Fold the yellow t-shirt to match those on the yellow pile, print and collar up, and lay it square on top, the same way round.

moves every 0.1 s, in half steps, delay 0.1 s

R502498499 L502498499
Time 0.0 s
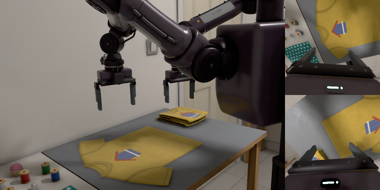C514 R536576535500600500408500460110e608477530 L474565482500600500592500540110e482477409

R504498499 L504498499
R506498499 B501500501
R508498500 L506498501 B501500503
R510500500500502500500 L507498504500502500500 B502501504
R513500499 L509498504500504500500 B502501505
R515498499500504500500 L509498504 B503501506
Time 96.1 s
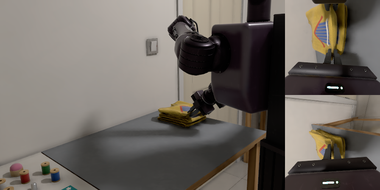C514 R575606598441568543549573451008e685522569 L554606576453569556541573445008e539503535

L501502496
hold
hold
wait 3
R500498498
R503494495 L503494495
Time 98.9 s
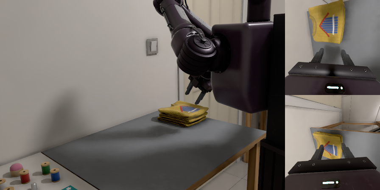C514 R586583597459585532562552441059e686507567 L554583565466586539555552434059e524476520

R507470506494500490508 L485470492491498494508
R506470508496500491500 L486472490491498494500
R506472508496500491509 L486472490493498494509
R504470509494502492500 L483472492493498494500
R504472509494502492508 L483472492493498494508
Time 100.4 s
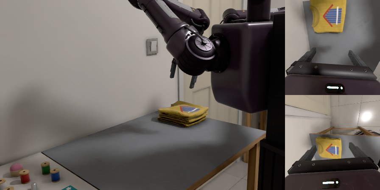C514 R590562608480596520570528435110e673491569 L541562561481596520564528428110e501470501

R502486507499500496500e478480499 L489486495497500497500
R501486506499500498500e482482498 L489486495497500497500e499492487
R500490502499500498500 Le504490491
R500496500
hold
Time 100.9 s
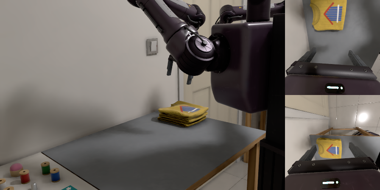C514 R590558610483597517571524434110e669486568 L538559560483597517565524428110e500468497

R500500498
hold
hold
hold
hold
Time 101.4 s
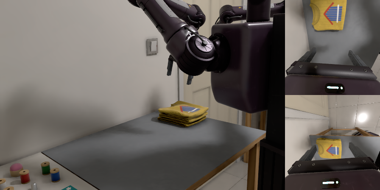C514 R590558611483597517571524433110e669486568 L538559560483597517565524428110e500468497

hold
hold
hold
hold
hold
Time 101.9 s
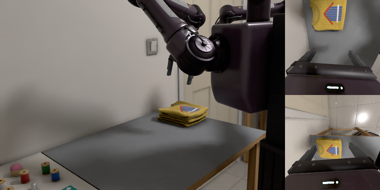C514 R590558611483597517571524433110e669486568 L538559560483597517565524428110e500468497

done
